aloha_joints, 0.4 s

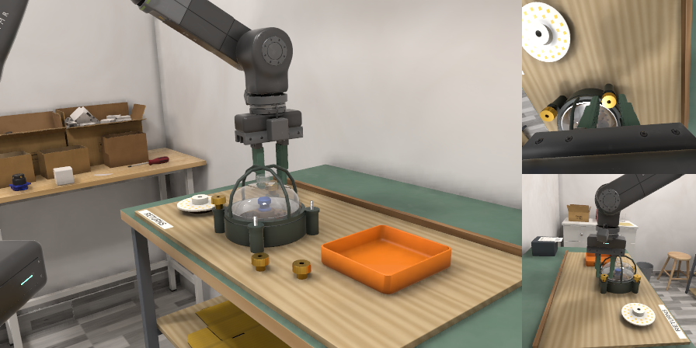R joints -31 44 79 0 57 -88, 558 222 79, 0 0 -100, 87 49 0, 31. Torso joints 413. Camera 615 -608 298, -9 97 -24, 100 8 -5
[-0.540, 0.766, 1.371, -0.003, 1.000, -1.543, 0.28, 0.413]

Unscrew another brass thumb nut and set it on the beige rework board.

[-0.535, 0.751, 1.359, 0.004, 1.029, -0.683, 0.28, 0.413]
